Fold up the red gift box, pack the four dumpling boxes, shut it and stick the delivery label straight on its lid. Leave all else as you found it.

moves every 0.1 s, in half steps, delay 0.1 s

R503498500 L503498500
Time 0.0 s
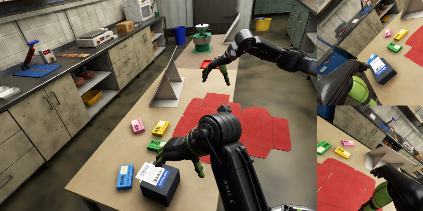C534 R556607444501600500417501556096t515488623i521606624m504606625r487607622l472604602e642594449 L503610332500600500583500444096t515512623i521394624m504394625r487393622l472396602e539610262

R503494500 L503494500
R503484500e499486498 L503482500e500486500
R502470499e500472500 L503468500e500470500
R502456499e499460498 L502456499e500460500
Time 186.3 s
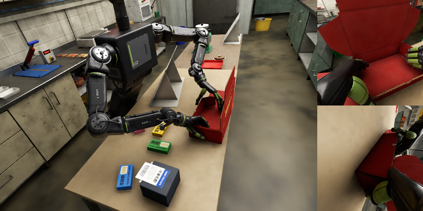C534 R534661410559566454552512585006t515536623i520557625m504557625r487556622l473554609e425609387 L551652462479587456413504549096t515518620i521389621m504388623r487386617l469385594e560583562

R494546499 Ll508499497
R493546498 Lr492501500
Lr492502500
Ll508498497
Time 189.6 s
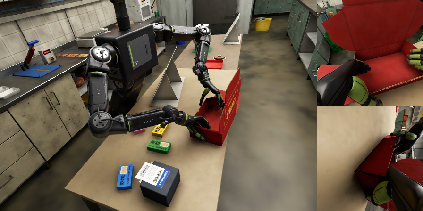C534 R534661410553572456551514585009t514533624i520558625m504556625r487554621l473554609e428606385 L554652461471586459413494549087t515504624i521403626m504403625r487401621l472403606e562579561

R498498501502498499500 Lr500501500
R498498501
hold
hold
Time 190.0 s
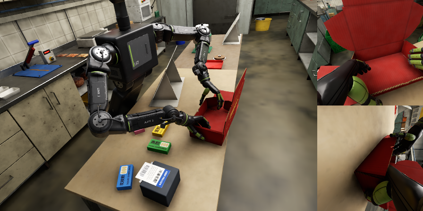C534 R534661410554573457550513586010t514532624i520558625m504556625r487554621l473554609e428605385 L554652461472587459413495548087t515504624i521403626m504403625r488402622l472403606e562579561

L498470501t500495500i500504500m500505500r500504500l500504502
L498440501
L502432506500504497500m500505500r500504500
L505440516502510496500t500497500i500503500m500503500r500504500
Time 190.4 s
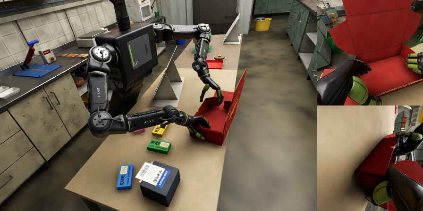C534 R534661410554573457550513586010t514532624i520558625m504556625r487554621l473554609e428605385 L554644461472587459413495549078t515500625i521407626m504407625r488405622l472406608e562576562

L511452532504520492500t500493501
L516462543506530488500t500498500e487450545
L518468547505536486500t500494500i500502500m500502500e484448548
L518472544505538486500t500503500i500499500m499500500
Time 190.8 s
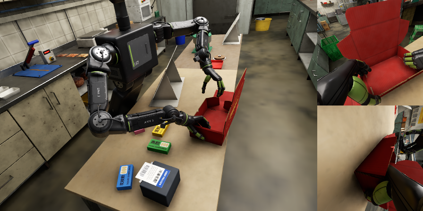C534 R534661410554573457550513586010t514532624i520558625m504556625r487554621l473554609e428605385 L557634469472590466422500563071t515495625i521409626m504409625r488408622l472407608e560567570

L515478533506536485500t500495500i500503500m500502500
L511484517506536485500t500503500i500500499m500499500
L506492501506536485500e504486492
L502498483505536484500i500498500m500499500
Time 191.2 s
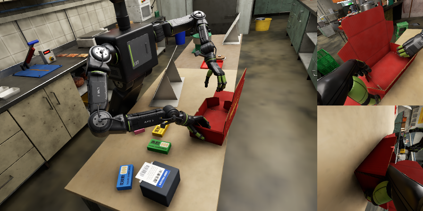C534 R534661410554573457550513586010t514532624i520558625m504556625r487554621l473554609e428605385 L560630475475594477442504581069t515494625i521411625m504410625r488408622l472407608e557559576

L497506467505536484500
L495510454506536485500e526494435
L490514444506536485500e526502432
L488518441505536486500
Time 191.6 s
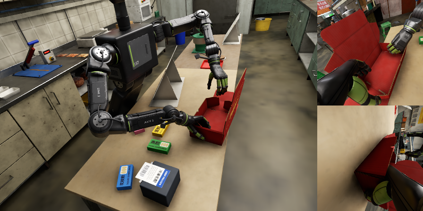C534 R534661410554573457550513586010t514532624i520558625m504556625r487554621l473554609e428606385 L561632468480597486463506593073t515497625i521409626m504409625r488408622l472407608e561557567

L490518437503534485500
L489520440505534484500
Rt500505499 L488516439503536485500
L489516440503536485500
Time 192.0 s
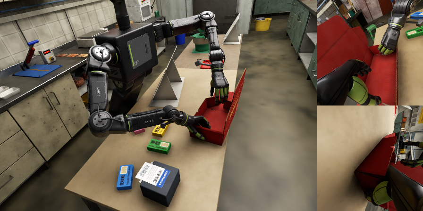C534 R534661410554573457550513586010t514532624i520558625m504556625r487554621l473554609e428605385 L559637454489599495493504600073t515497625i521409626m504409625r488408622l472407608e566557550

L490522444503536485500
L491528452505532486500
R498498501 L493546468503520490500
Rt501504499 L495564481499510496500e496540458
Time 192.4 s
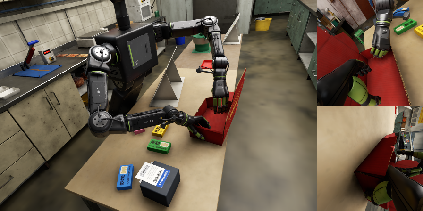C534 R534661410554573457550513586009t514533624i520558625m504556625r487554621l473554609e428605385 L558642443498600500516500599073t515497625i521409626m504409625r488408622l472407608e566561534

L498576494e495546474
L497574500
L498556501
Rm500501500 L500536500
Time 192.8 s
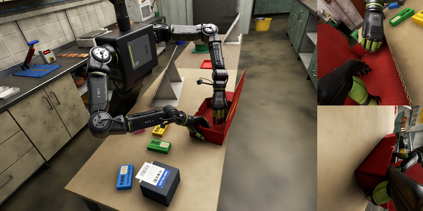C534 R534661410554573457550513586009t514533624i520558625m504556625r487554621l473554609e428606385 L557659441500600500521500598073t515497625i521409626m504409625r488408622l472407608e565571528

L498526501
L498528504
Rt500506498i500496499m500498499l500498500 L498528507
Rt500507498 Lm499495501
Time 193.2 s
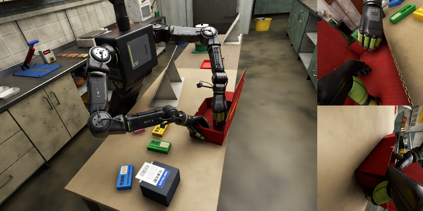C534 R534661410554573457550513586010t514533624i520558626m504557625r487554621l473554609e428606385 L558661439500600499520501598073t515500624i521410626m505413625r488408622l472407608e565575527

Rl500499500 L498528511t499497500
Rt501507498 Lt499496500m499494501
Rt500506498i500498499m500499500 Lm499493501
R501496502t500502500i500499500 L494528512m499493501
Rt500499500i500501500m500501500r500501500l500501500 L491528514t499495500m499492501
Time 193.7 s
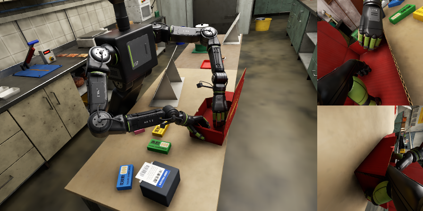C534 R534661410554573457550513586008t514533624i521557625m504556625r487554621l473553609e429606385 L557662439500600498520501598074t515499624i521409626m504412625r488408622l472407608e565575527

R501496502t500499500i500501500 L486528518
L480528520m500492502
L474528522t501496501
L471528525t503497501i500502500
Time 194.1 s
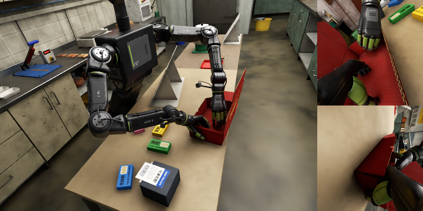C534 R534660410554573458550513586012t514531624i521560626m504557625r487555621l472554609e429606385 L556662441501600498520502598073t511496624i521408625m502408625r488408622l472407608e565574527

L468528524t506498501
L468528524t510500501m503498501
L470528523t513501502m503500502
Rt499502499i500498499 L473528523t515501502m504503502e498522507
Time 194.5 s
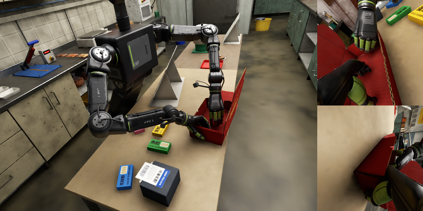C534 R534660410554573458550513586012t514531624i521560626m504557625r487555621l472554609e428606385 L553661442502600498520502598073t506494623i521410625m502403625r488408622l472407608e565572528

Lt517501501m504505501e497524510
Lt513500501m503499500
Ri500498500 L485530517t507493501i500504501m501501500
Lt504486500i500507500m500503500
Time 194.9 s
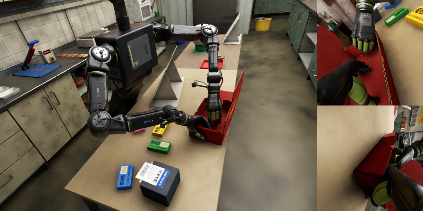C534 R534660410554573458550513586012t514532624i521559625m504557625r487555621l472554609e428605385 L552661443502600498521502598075t511496624i521410625m504402625r488408622l472407608e565573529

R500498500 Lt504484500i500508500m500504500
Ri499497499 Lt505485500
Rt500502500 Lt506487500i501505500
Lt506492501i501503501
R502498499 Lt506494501i501502501
